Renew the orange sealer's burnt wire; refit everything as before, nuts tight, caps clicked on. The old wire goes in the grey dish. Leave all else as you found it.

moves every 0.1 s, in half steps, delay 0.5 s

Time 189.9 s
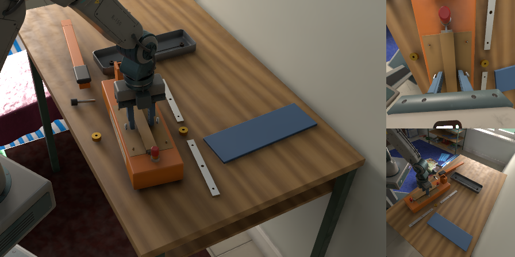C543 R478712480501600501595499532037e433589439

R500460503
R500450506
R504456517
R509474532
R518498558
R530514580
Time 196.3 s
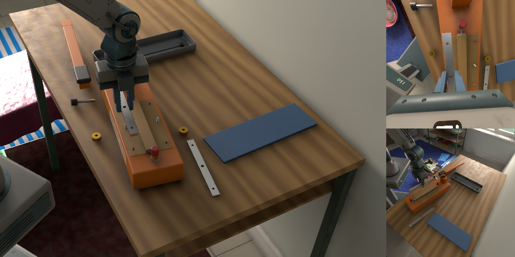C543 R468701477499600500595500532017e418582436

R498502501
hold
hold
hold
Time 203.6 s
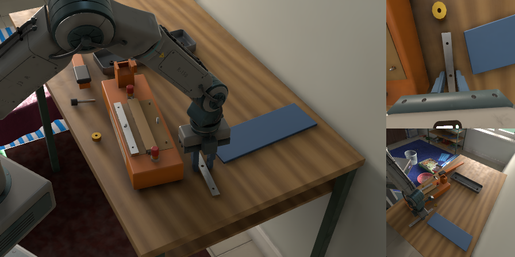C543 R515727460500600500595500532018e458607431

R498480501
R498458501
R495442504
R487430509
R473432521
R452444539
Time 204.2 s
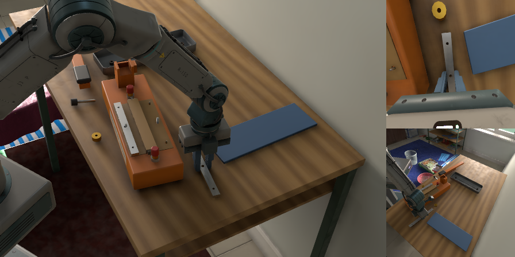C543 R515726460500600500595500532017e457606431

R432458556
R419466568
R417468569
R425472563
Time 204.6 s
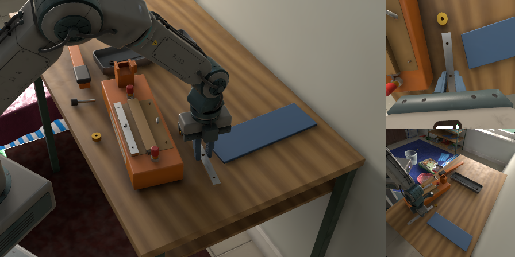C543 R513713461501600500595500532017e450599430

R435478553
R450488540
R462498530
R478516517
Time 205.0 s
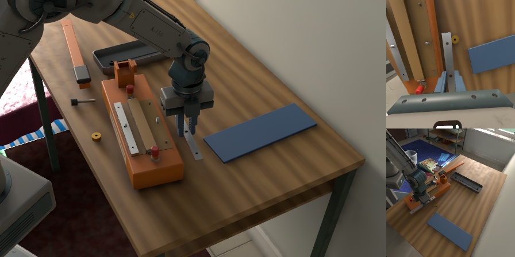C543 R499705474501600500595499532017e439592435

R489530509
R497532503
R500524500
R498514501
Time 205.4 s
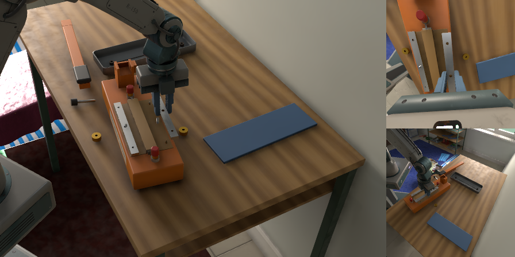C543 R488701482501600500595500532017e433589438

hold
hold
hold
hold
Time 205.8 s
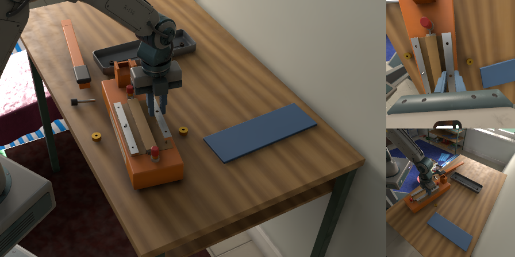C543 R487706483500600500595500532017e435590440

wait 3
R498502501500498500500
R500506503
R500510503
R497512503
R497514503
R498514501
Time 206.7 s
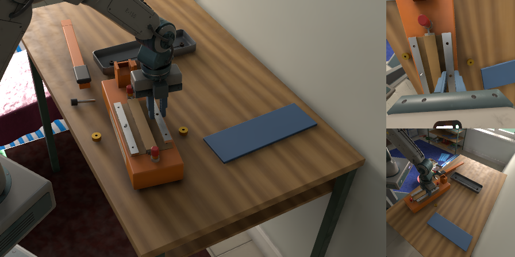C543 R487707483500600500595500532017e436591440

R498514501
R497514500
R498514501
R498514501
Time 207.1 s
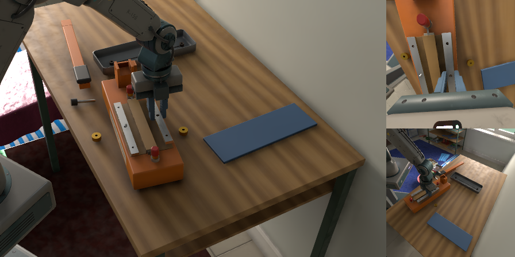C543 R487709483500600500595500533017e437591440

R498510501
hold
hold
R498504501500500500510
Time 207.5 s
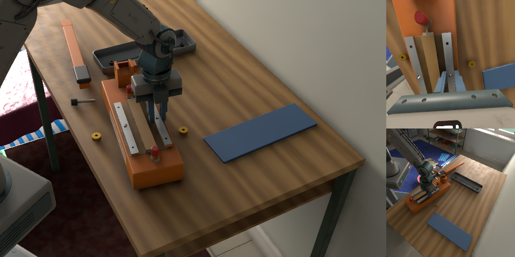C543 R487712483500600500595500532017e438592441

R498504501500500500509
hold
hold
hold
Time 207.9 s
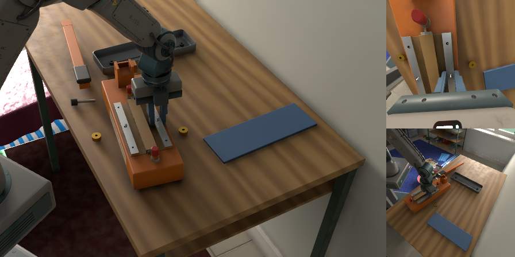C543 R487712483500600500595500532017e439593441

hold
R498492501
R498478501500500500509
R498460501500496500500
R500450503500492500500
R508458506500486500500
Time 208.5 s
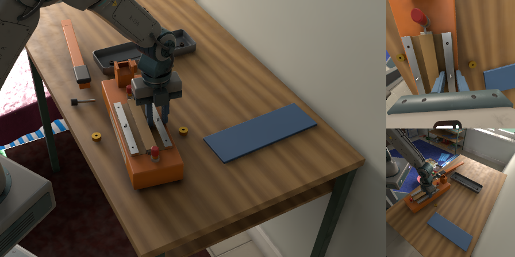C543 R487713483500600500595500532026e439593441

R523476512500480500500
R545504519498474501500
R560524527500468500500
R562538529500466500500
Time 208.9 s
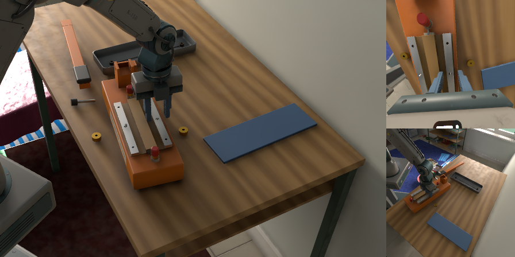C543 R487704483501600500593500536035e435590439

R553544525499468498500e575556501
R532552515499474498500
R514558507502482499500
R501546502502490499500
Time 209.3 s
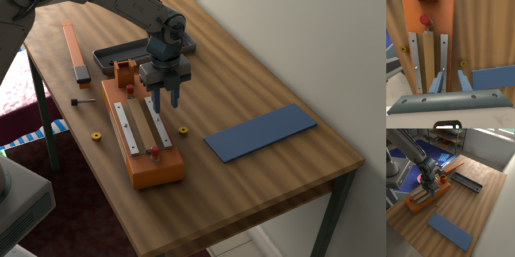C543 R497705487500600500585500553035e441594440

R497530503
R497514503
R498508501
hold
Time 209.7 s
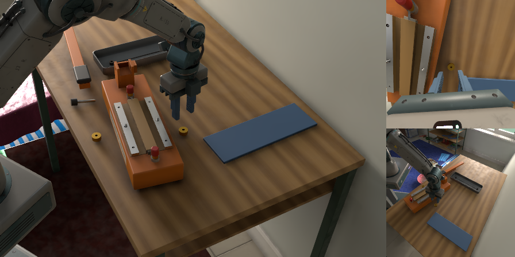C543 R503714489500600500575500566035e452602441

hold
hold
hold
hold
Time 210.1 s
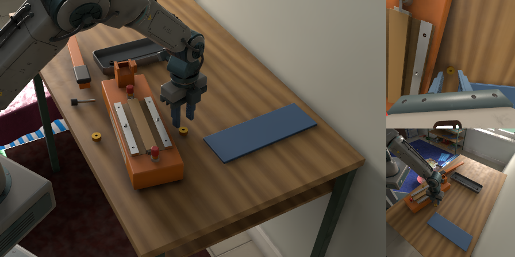C543 R503718490500600500574500567035e453604442

hold
R498510501
R498522501
R497536500
R497540500
R498534501
R498524501
R498514501
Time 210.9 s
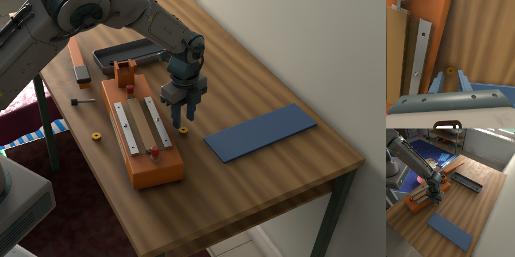C543 R503720490500600500574500567035e454605442

hold
hold
R497500503500500500465
hold
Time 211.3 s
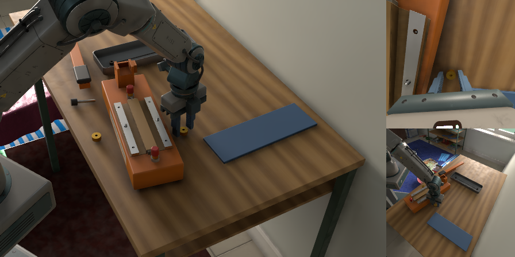C543 R503726489500600500574500567035e457608444

R498502501
hold
hold
hold
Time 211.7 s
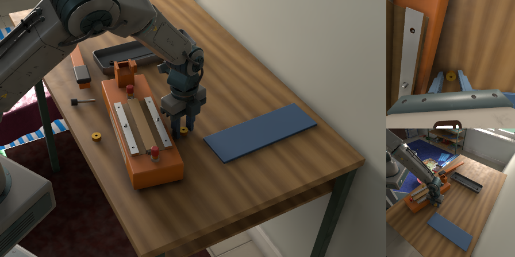C543 R503726489500600500574500567022e457608444

R498490501
R498478501498498501500
R498454501500492500500
R496436501500484500500
R482422494500476500500
R467420489500470500500
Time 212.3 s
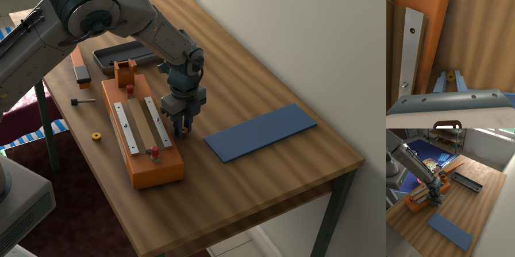C543 R503726489500600500574500567021e457608444

R449432481500466500500
R437448476498468501500
R438466477498476501500
R452480484500482500500
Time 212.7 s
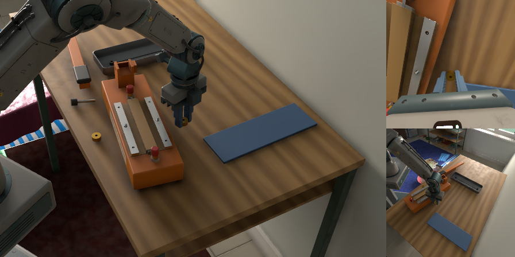C543 R501712489500600500565500576021e452602440

R471502491500486500500
R485522495498488501500
R492532499
R496526501
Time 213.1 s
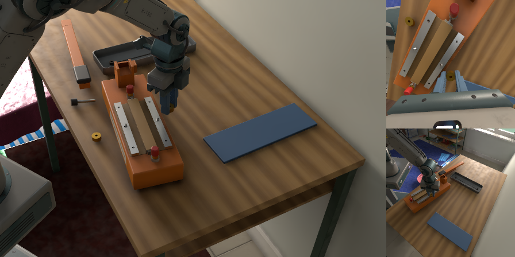C543 R491702484500600500550500586021e440593434

R498514501
hold
hold
hold
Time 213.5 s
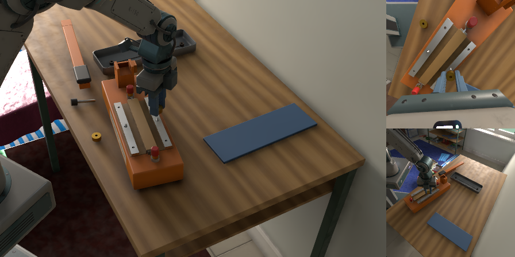C543 R487705483500600499543501590021e439592433

hold
hold
hold
R497504503502500499500
hold
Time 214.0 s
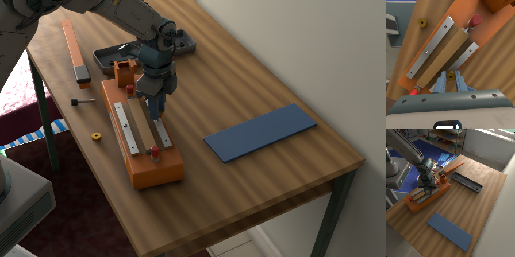C543 R487706483500600499543501590021e440592434

R500506503
R500510503
R498514501
R497516500
R498512501
R498502501
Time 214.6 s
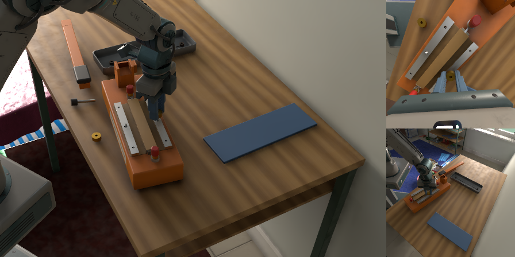C543 R487707483500600500543500590021e440592433

hold
hold
hold
hold
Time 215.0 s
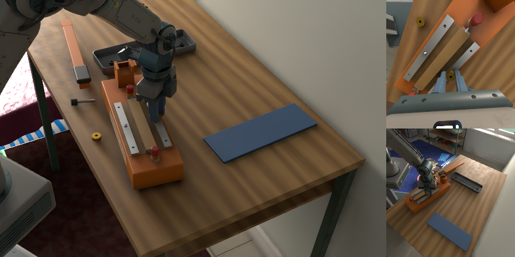C543 R487709483500600500543500590021e441593434

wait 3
R498504501500508500500
R498504501500550500500
R498504501500596500500
R498504501500622500500
R498504501500626500500
R498504501500628500500
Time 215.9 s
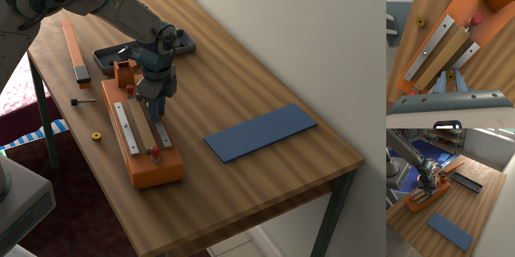C543 R487709483500600500545500589021e441593434

R497504500500628500500
R497504500501628502500
R497504500503628500500
R496504501502628499500
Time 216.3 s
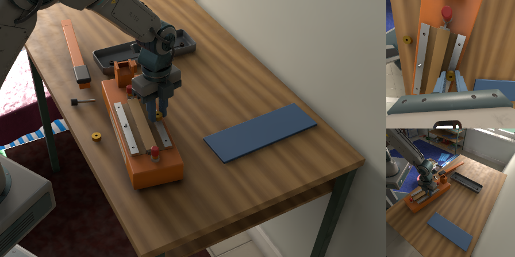C543 R487709483500600500589500545021e437591440

R496504501500628500500
R496504501501628502500e500504518
R496504501501628502500
R496504501501626502500
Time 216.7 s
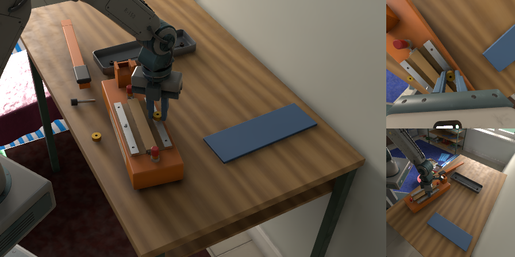C543 R487709483501600500586500449021e433590446

R496504501501626502500
R494504502503628500500
R494504502503628500500
R494504502503628500500
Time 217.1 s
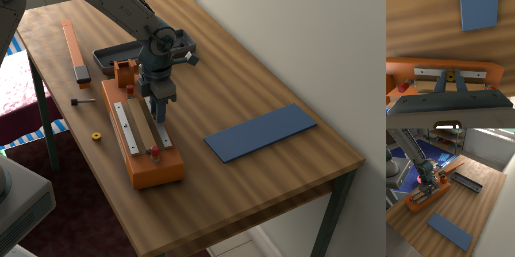C543 R488709483501600500514500401021e430590451

R495504504503628500500
R495504504503628500500e500510521
R497504503502624499500
R497504503502604499500
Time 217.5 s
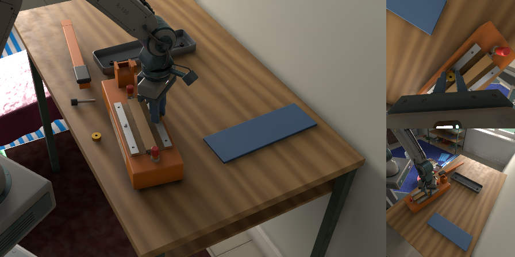C543 R487709483501600500440500420021e426590457

R497504503502580499500
R498504504502546499500
hold
hold
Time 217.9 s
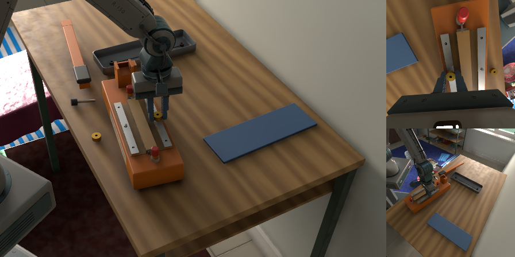C543 R487709483500600500400500496021e423591462

hold
R498502501500500500500
hold
hold
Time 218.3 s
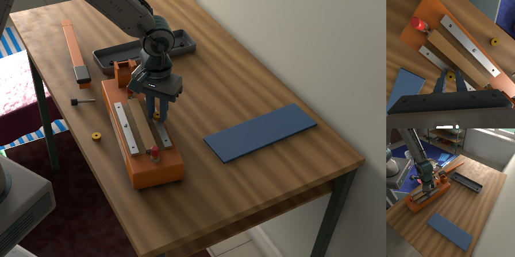C543 R487709483500600500410500543021e422591465

hold
R498502501500500500510
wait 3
R497502503500480500500
R497502503500434500500
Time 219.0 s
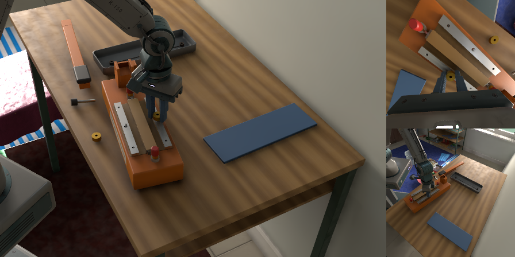C543 R487709483500600500410500544030e422591465

R498502504500394500500
R500500503499376498500
R498500501499372498500
R496502501500372500500
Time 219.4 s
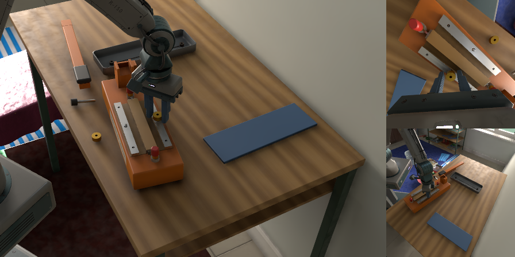C543 R487709483500600500408500540031e422591465

R497502503498372501500
R500502503498372501500
R500502503500372500500
R498502501500374500500
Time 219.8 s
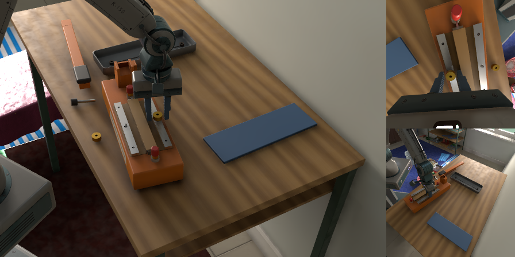C543 R487709483501600500408501462031e425590460

R497502500499374498500
R497502503499372498500
R497502503500372500500
R498502501498372501500e532508464
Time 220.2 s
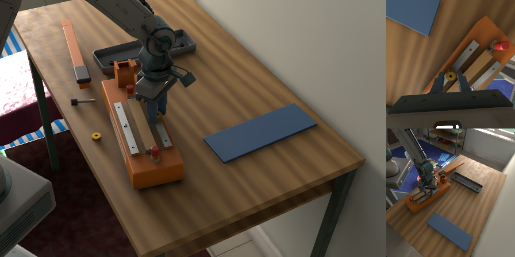C543 R487709483500600500483500401031e428590454

R498502501499374498500
R498502501499374498500
R497502503499372498500
R498502501498372501500
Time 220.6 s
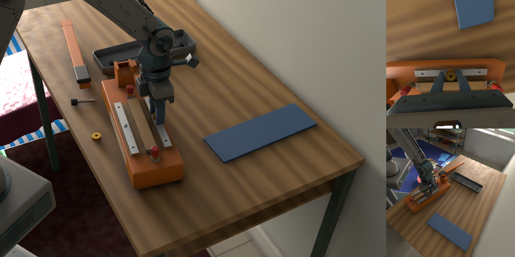C543 R487709483500600500557500418031e431590449

R498502501498372501500
R498502501500372500500
R498502501500380497500
R498502501499402498500
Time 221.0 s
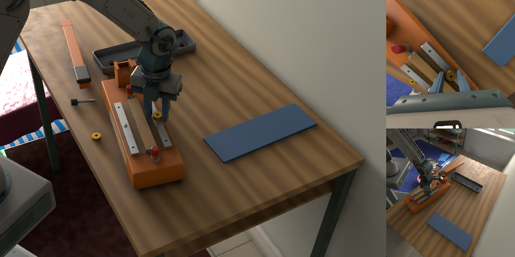C543 R487709483501600500600499504031e434591443

R498502501500432500469
R498502501500464500500
R498502501
hold
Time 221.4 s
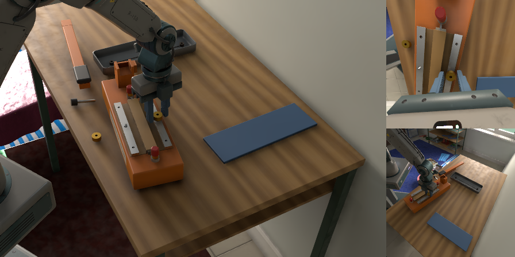C543 R487709483500600500569500572031e438592438

R498502501500520500500
R498502501500566500500e504502505
R498502501500606500500
R498502501500624500500
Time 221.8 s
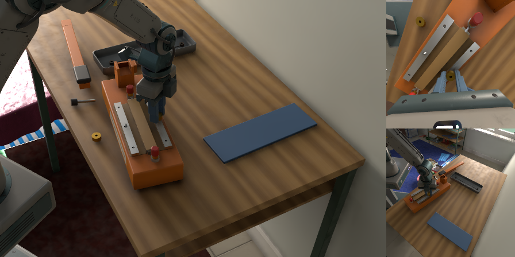C543 R487709483500600500542500591021e440593435

R498502501500628500500
R498502501500628500500
R497502500501628502500
R497502500501628502500
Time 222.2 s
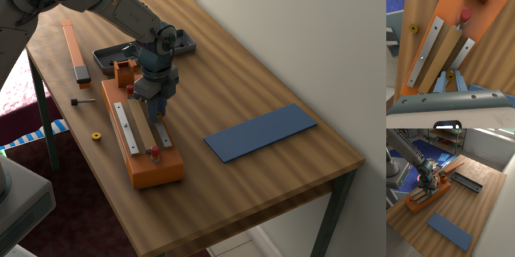C543 R487709483500600500581500559021e438592438

R497504500500628500500
R496504501500628500500
R496504501501628502500
R496504501501628502500
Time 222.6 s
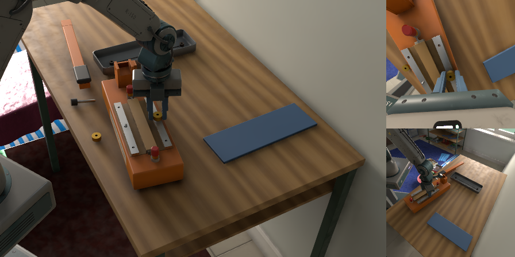C543 R487709483500600500599500485021e434591444

R496504501501628502500e499504517
R496504501502628499500
R496504501502628499500
R494504502503626500500
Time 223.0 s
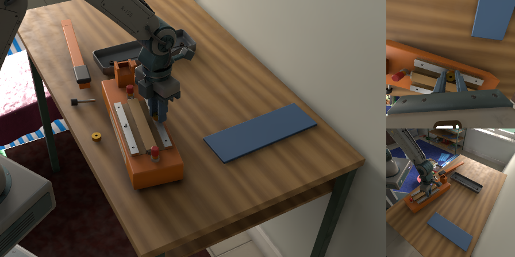C543 R488709483501600500550500413021e431590450

R494504502503626500500
R495504504503628500500
R495504504502628499500
R495504504502628499500e500508521
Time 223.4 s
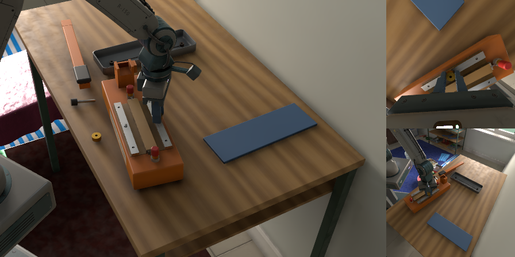C543 R488709483501600499463500407021e428590455

R497504503502618499500
R497504503502598499500
R498502504502570499500
R498502504502536499500
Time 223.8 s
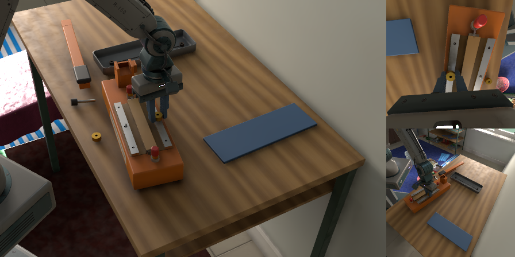C543 R487709483500600500405500470021e424591461

R498502504502512499500
hold
hold
R498502504502498499510
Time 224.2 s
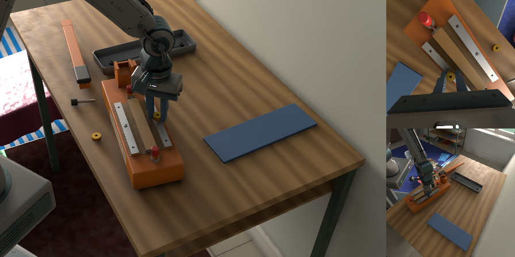C543 R487709483500600500408500538021e422591465

hold
hold
R498502501500500500500
R498502501500482500500
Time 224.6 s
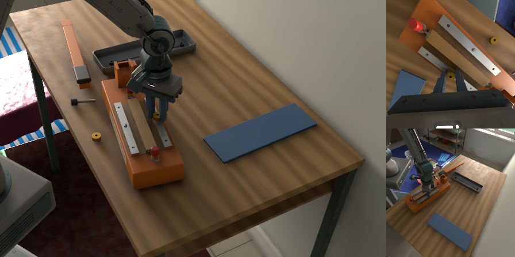C543 R487709483500600500410500544024e422591465

R498502501500436500500
R497502500497394500500
R497502500497374500500
R497502503500372500500
R498502501500372500500
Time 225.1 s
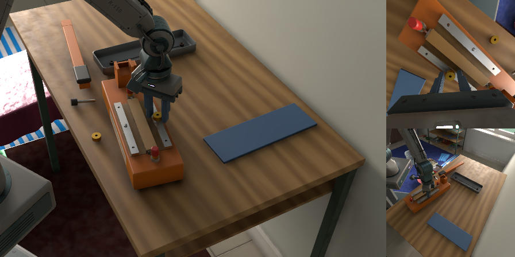C543 R487709483500600500408500540031e422591465

R498502501500374500500
R498502504499374498500
R500500503499372498500
R498500501497372500500
